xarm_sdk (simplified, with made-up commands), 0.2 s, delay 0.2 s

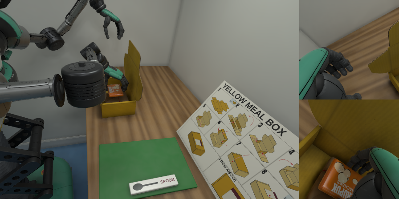R 511 83 884, 0 -1 -100, 100 -7 0, 65, tips 15 6 124, 21 86 125, 4 87 125, -12 87 122, -28 82 109. L 553 299 1073, -1 -21 -98, -100 8 0, 45, tips 15 -16 124, 21 -77 125, 4 -77 125, -13 -77 122, -27 -79 109. Base. Camera 337 -627 1350, 39 72 -58, 91 -38 13
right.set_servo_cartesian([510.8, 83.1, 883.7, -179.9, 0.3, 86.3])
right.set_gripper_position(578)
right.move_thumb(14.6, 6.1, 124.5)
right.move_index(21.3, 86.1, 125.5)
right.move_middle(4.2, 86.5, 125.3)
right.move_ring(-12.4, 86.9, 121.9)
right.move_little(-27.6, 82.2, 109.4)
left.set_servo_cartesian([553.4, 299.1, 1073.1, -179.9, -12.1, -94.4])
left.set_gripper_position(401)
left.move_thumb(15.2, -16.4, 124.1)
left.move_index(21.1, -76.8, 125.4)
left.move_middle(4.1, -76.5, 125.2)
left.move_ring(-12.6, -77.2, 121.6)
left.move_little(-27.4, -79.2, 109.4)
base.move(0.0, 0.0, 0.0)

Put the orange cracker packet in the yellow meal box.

right.set_servo_cartesian([510.8, 83.6, 850.6, -180.0, 0.3, 86.3])
right.set_gripper_position(445)
right.move_thumb(15.6, 14.1, 124.5)
right.move_index(21.3, 81.1, 125.5)
right.move_middle(4.2, 84.6, 125.3)
right.move_ring(-12.2, 85.5, 121.9)
right.move_little(-27.6, 82.6, 109.4)
left.set_gripper_position(397)
left.move_thumb(15.7, -16.8, 124.5)
left.move_index(21.1, -76.4, 125.4)
left.move_middle(3.6, -76.4, 125.2)
left.move_ring(-12.6, -77.4, 121.7)
left.move_little(-27.4, -78.9, 109.4)
